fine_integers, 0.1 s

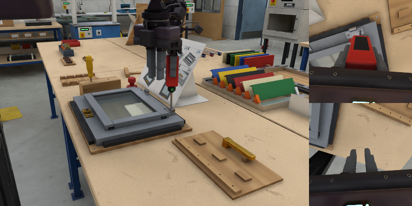R 347 -243 267, 0 1 -100, 42 -91 0, 17. L 508 -40 205, 0 0 -100, -38 -92 0, 42. Base. Camera 61 -838 452, 40 84 -37, 90 -43 0
34730,-24308,26659,-30612,-6803,-97,1685,50777,-4039,20474,-30791,6137,36,4181,0,0,0

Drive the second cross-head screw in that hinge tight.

34762,-24305,26660,-30614,-6801,-110,1686,50935,-4041,20962,-30822,5923,67,3198,-1,3,1
